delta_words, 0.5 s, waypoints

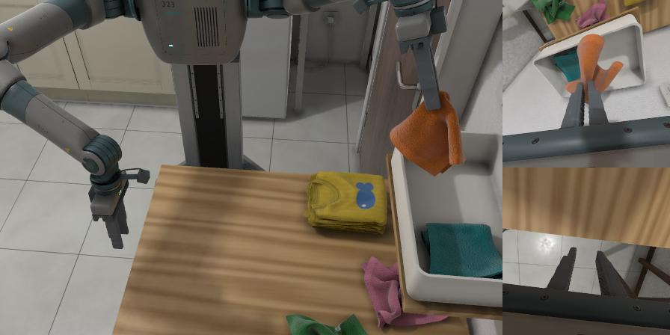R -335 1052 737, -1 99 -13, -9 -13 -99, 37. L 318 595 707, 33 89 -32, 36 19 91, 8. Base. Camera 1184, -1 74 68, 100 1 0

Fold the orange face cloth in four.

R right 0 L right 96 down 1 away 15 tipaway 10 cw 12 tipright 12 close 2 B500500500
